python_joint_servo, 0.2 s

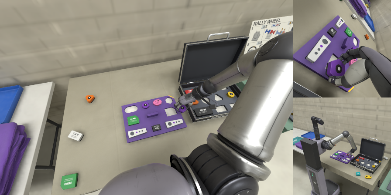R joints 139 37 -22 107 30 -45 -147, 358 -292 82, -1 0 -100, 16 99 0, 39, tips 13 12 104, 20 63 105, 5 63 105, -9 36 47. Torso joints 743. Base. Head -14 57. Camera 118 -20 662, 52 -13 -84, -25 -97 0
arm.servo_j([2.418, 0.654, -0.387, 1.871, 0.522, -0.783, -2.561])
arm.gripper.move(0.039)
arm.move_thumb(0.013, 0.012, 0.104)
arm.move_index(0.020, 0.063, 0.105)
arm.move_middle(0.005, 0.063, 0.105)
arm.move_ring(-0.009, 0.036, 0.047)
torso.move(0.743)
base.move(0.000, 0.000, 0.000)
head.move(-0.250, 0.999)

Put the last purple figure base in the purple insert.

arm.servo_j([2.187, 0.554, -0.185, 1.579, 0.523, -0.923, -2.471])
arm.gripper.move(0.024)
arm.move_thumb(0.014, 0.030, 0.101)
arm.move_index(0.019, 0.055, 0.104)
arm.move_middle(0.005, 0.054, 0.103)
